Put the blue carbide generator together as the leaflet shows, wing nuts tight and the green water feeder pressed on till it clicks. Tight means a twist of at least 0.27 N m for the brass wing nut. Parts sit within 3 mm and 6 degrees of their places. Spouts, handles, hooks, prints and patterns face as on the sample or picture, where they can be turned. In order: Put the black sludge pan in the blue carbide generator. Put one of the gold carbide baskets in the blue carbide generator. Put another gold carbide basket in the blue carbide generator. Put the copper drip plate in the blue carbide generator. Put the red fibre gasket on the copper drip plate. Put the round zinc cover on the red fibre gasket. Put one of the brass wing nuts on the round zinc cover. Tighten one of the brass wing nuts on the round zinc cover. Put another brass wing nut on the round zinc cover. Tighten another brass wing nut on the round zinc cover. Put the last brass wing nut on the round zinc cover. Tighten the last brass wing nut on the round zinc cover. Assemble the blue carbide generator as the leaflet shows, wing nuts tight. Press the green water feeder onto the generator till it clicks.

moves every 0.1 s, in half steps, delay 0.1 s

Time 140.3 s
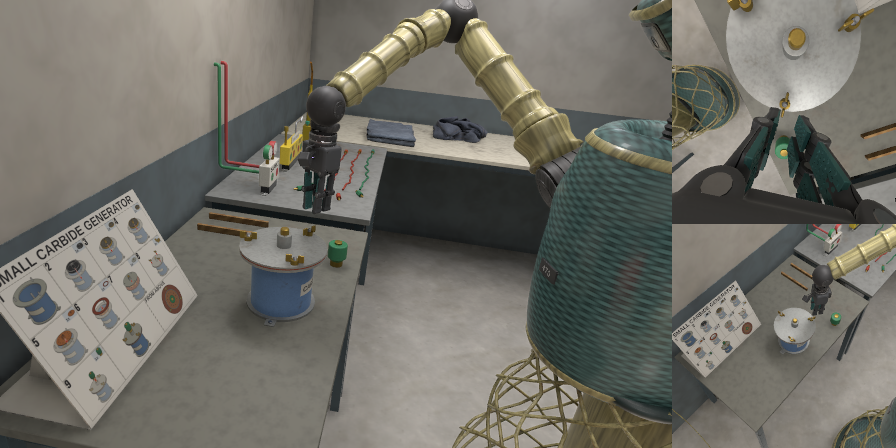C525 R498612515500600500432500573022e579503588

R538552564500500500540
R543558568501500498540
R544560571501500498519e542542557
R542562570e542548557
R539564566e540544549
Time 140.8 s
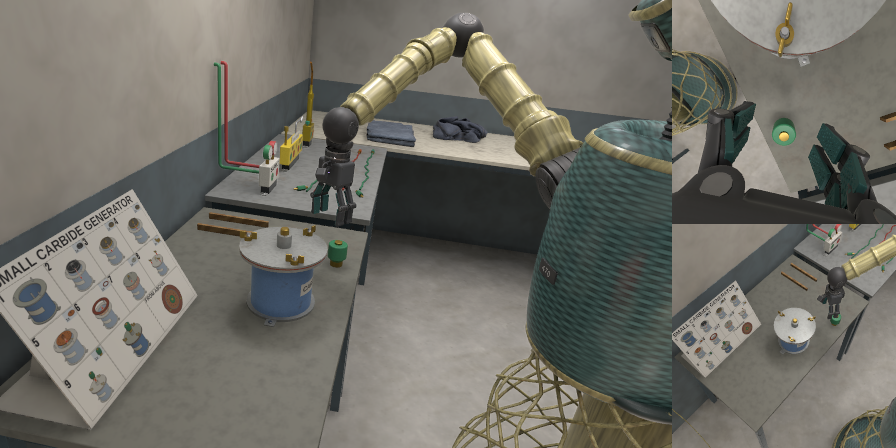C525 R509628534500600500432500573079e590514603

R533562549e523536533
R521556532e509528521
R509544516e497518510
R504530505e492510502
R502514501
